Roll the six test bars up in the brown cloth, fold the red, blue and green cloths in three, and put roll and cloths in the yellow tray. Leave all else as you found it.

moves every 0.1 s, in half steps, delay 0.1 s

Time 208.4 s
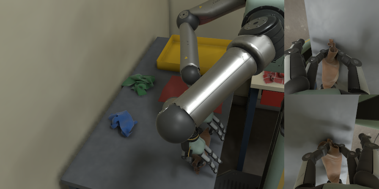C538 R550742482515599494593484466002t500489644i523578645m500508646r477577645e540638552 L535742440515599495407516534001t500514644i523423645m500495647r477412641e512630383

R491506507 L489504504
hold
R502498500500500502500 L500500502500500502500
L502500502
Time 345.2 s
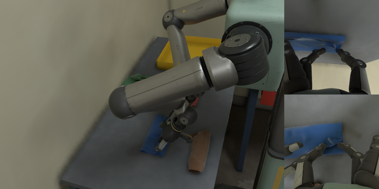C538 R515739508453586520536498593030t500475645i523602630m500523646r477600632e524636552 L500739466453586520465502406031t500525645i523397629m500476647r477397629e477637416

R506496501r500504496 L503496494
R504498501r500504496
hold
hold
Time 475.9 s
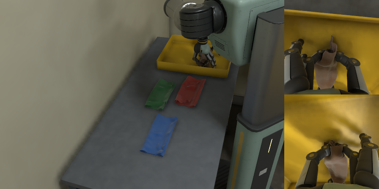C538 R585743666500600500594500465002t500493644i523584642m500514645r477587641e636624635 L570743626500600500406500534002t500510642i523416642m500490643r477417642e526633579

Rt500457500i500513491m500541501r500515488 Lt500542501i500486490m500456502r500484489
Ri500511491m500524499r500508493 Lt500525499i500489491m500477499
Rt500486498i500504496m500508499r500504496 Lt500511499m500492499
Rr500504496 Lr500498498
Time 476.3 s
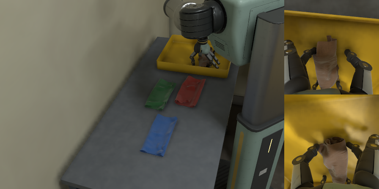C538 R585743666500600500594500465084t500450645i523598633m500551646r477599633e636624635 L570743626500600500406500534085t500551645i523402633m500449647r477399630e526633579

Rr500503498 Lm500501500
hold
Rr500504496 Li500496496
Rr500502498
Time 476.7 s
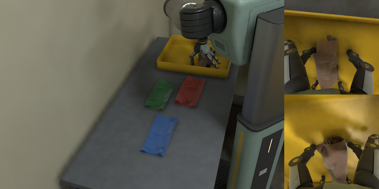C538 R585743666500600500594500465085t500448645i523597634m500551647r477601631e636624635 L570743626500600500406500534085t500551645i523402633m500449647r477398629e526633579

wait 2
R501498496 Li500496496
hold
R500498498
R500498498
L499500496i500496496
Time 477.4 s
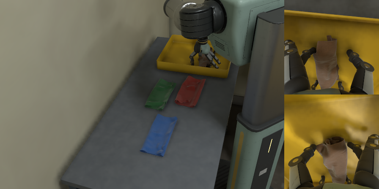C538 R585743666500600500594500465085t500448645i523597634m500551647r477602629e636624635 L570743626500600500406500534085t500552645i523402634m500449647r477398629e526633579

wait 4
Li500496496
R500498498
hold
hold
Li500496497
hold
hold
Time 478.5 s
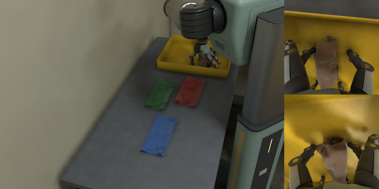C538 R585743666500600500594500465085t500448645i523597634m500551647r477602629e636624635 L570743626500600500406500534085t500552645i523402633m500449647r477398629e526633579

L501500496i500496496
hold
Li500496497
hold
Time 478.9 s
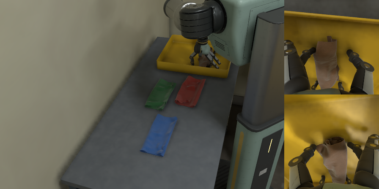C538 R585743666500600500594500465085t500448645i523597634m500551647r477602629e636624635 L570743626500600500406500534085t500552645i523401632m500449647r477398629e526633579

hold
Li500499499
hold
hold
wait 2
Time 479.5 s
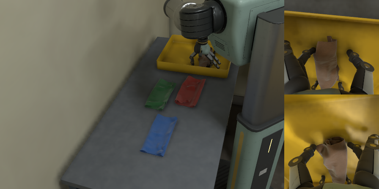C538 R585743666500600500594500465085t500448645i523597634m500551647r477602629e636624635 L570743626500600500406500534085t500552645i523398629m500449647r477398629e526633579

hold
R499496496
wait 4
R500486500 L499484496
R502470502 L497468491
R503452505 L494452487
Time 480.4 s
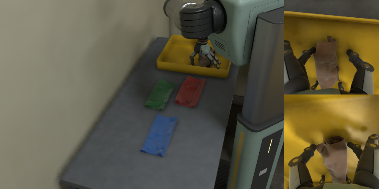C538 R585741666500600500594500465085t500448645i523597634m500551647r477602629e637622635 L570741626500600500406500534085t500552645i523398629m500449647r477398629e525631579

R503440505 L494440485e477460504
R502434502e507460505 L494434485
R500434498 L495434483
R499434496 L495436483
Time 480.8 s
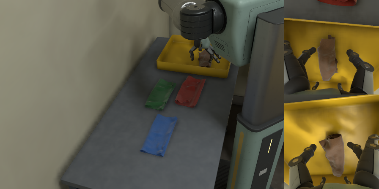C538 R586729667500600500594500465085t500448645i523597634m500551647r477602629e641614636 L569729623500600500406500534085t500552645i523398629m500449647r477398629e518622579

R497436493 L495438483
R497448493 L496450487
R499462494 L496462489
R501480494 L497480493
